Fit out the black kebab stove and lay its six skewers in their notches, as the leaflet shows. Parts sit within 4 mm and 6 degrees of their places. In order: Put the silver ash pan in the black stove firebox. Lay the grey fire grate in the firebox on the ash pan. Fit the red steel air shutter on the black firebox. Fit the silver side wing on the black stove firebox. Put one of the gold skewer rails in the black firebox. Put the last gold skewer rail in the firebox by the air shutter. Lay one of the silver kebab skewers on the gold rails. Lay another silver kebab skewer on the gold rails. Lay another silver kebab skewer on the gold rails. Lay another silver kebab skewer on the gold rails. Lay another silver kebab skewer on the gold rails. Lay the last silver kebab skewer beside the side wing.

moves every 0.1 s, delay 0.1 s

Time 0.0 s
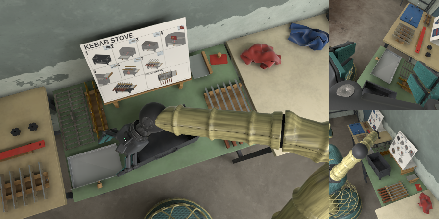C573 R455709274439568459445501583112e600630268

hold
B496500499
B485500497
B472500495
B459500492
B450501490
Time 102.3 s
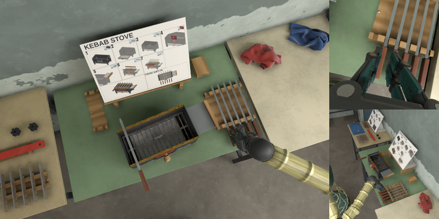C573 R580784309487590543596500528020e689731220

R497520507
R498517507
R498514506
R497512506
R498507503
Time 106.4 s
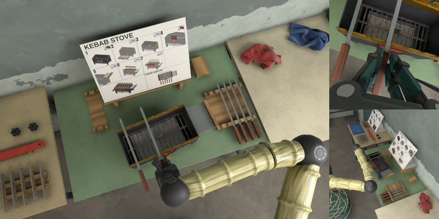C573 R494750270484590541593499537016e620714280

R479505490
R490502495
R496500498
hold
hold
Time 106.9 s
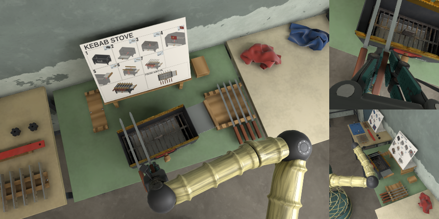C573 R486752266483590540592500538016e608714284

R500504500
R501509499501500501500
R501511499
R500510499500500501500
R499508500
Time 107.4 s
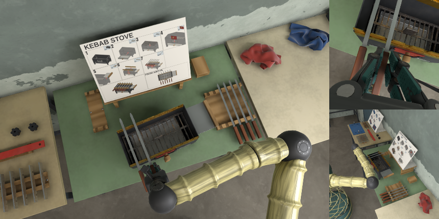C573 R486756266482590541592501538016e608717284

R500507500
R500504499
hold
hold
R500500500
R500500500
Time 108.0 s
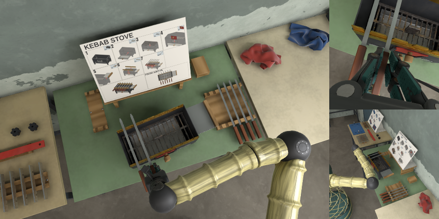C573 R486758266482590541592501538016e609717284

hold
R499500500500500500510
R499500500500500500504
hold
hold
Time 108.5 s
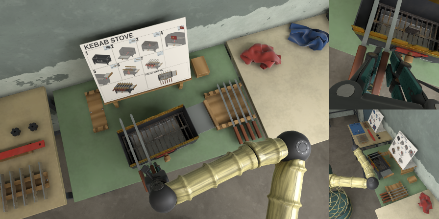C573 R486758266482590541592501538020e609717284

hold
hold
R502489495
R505478490e502491499
R509474488
R514477492
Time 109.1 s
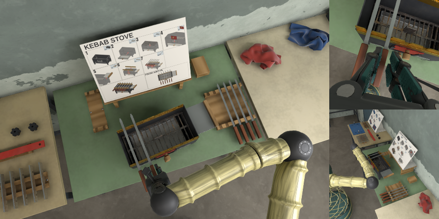C573 R487752263482589541592501538020e609715284

R526483500
R538490507
R545498512e553509480
R548505517e557515475
R548510519500501500500e558516471
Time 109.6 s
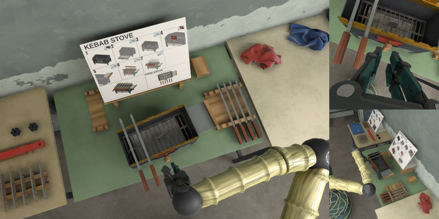C573 R506746266482589541592501539020e627714277

R548511520e557515467
R548513521500501500500e554517464
R547514521
R547514522500501500500
R546515522
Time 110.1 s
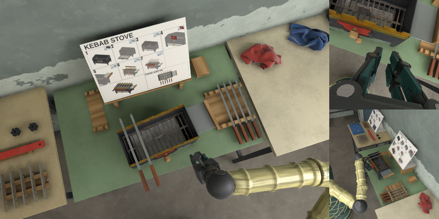C573 R535754279482589541593502537020e664724253

R545516522500501499500
R545516522
R545517522500502500500
R546516522
R545517522501503500500
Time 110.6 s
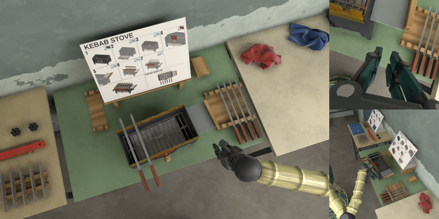C573 R558762291484589542594501535020e680728235

R544518523502505500500
R543520523501504500500
R541521524501503500500
R535525524
R527528523
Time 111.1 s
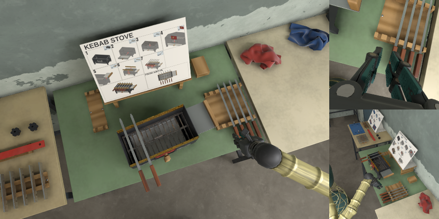C573 R582773304486589544596501529020e691731216

R514525518500501499500
R504519512
R498509506
R498502501
R499499499
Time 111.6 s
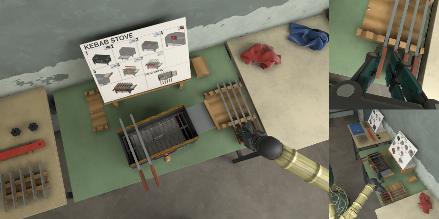C573 R588784311487589544596500529020e692732214

hold
R499500500
hold
R498499500
hold
R500500500
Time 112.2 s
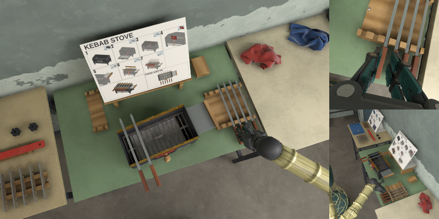C573 R587784311487589544596500529020e692732214

hold
hold
hold
R498508503
R497517507
